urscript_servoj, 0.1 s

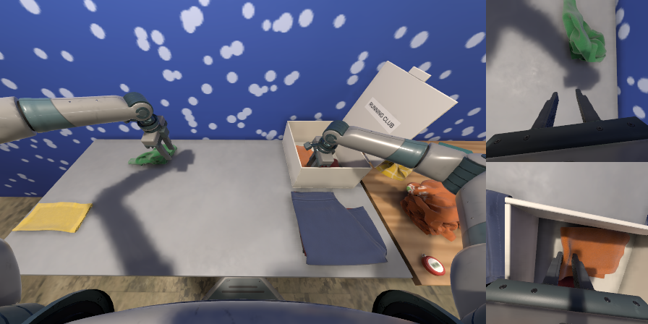R joints 70 51 -86 97 68 -73 138, 648 -336 63, 18 0 -98, 98 0 18, 24. L joints 97 51 -110 100 84 -68 -40, 652 336 161, 17 0 -98, 98 -1 17, 44. Torso joints 749. Base. Head 0 49. Camera 134 0 691, 66 0 -75, 0 -100 0
servoj([1.2198, 0.8963, -1.4968, 1.6961, 1.1843, -1.2733, 2.4139]) # right
rq_move(206) # right
servoj([1.6911, 0.8978, -1.9255, 1.7497, 1.4591, -1.1837, -0.7009]) # left
rq_move(167) # left
set_torso([0.749])
set_base([0.000, 0.000, 0.0000])
set_head([0.0016, 0.8500])

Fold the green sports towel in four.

servoj([1.2188, 0.9047, -1.4959, 1.7137, 1.1894, -1.2833, 2.4205]) # right
rq_move(183) # right
set_base([0.000, 0.000, -0.0006])
set_head([0.0019, 0.8489])
